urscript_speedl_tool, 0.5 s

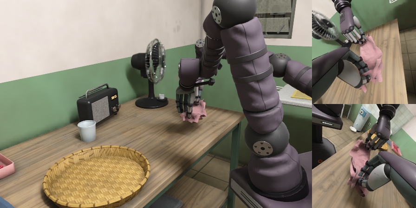R 191 407 1204, 0 100 0, -54 0 -84, 0, tips 13 31 140, 21 46 141, 3 45 141, -13 43 136, -28 44 121. L 130 408 1041, -1 100 0, -3 0 -100, 2, tips 15 -29 140, 21 -46 141, 4 -47 141, -13 -42 136, -28 -45 121. Camera 1339, -1 32 95, 100 3 0

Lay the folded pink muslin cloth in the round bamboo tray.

speedl(in_tool([-0.026, 0.176, -0.045, -0.07, -0.08, 0.12]), a=5) # right
rq_move(255) # right
set_thumb([0.000, 0.000, 0.000]) # right
set_index([0.000, 0.000, 0.000]) # right
set_middle([0.000, 0.000, 0.000]) # right
set_ring([0.000, 0.000, 0.000]) # right
set_little([0.000, 0.000, 0.000]) # right
speedl(in_tool([-0.128, 0.129, -0.046, 0.00, 0.01, 0.12]), a=5) # left
rq_move(255) # left
set_thumb([0.000, 0.000, 0.000]) # left
set_index([0.000, 0.000, 0.000]) # left
set_middle([0.000, 0.000, 0.000]) # left
set_ring([0.000, 0.000, 0.000]) # left
set_little([0.000, 0.000, 0.000]) # left
